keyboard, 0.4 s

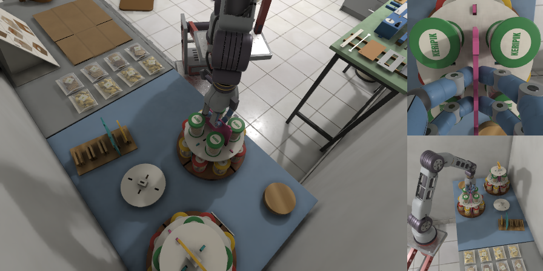R 80 549 375, 1 100 1, 76 -1 64, 0, tips 18 -6 146, 18 8 146, -18 8 146, -18 -7 146. Base. Camera 1543, 6 87 49, 100 -7 0

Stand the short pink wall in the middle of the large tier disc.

> f5
